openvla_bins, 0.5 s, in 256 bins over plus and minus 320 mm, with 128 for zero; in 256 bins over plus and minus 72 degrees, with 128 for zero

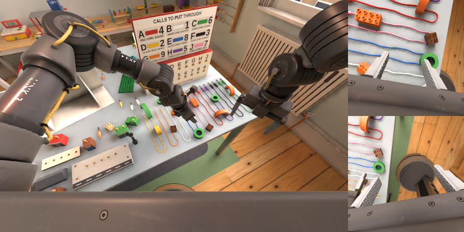R 265 17 459, 0 57 82, 77 53 -37, 110. L 84 -5 652, 44 33 84, 43 74 -52, 69. Base. Head 0 55. Camera 618, 0 -57 -82

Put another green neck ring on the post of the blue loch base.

128 128 128 128 128 128 255 135 138 124 128 128 128 159 128 128 128 128 128
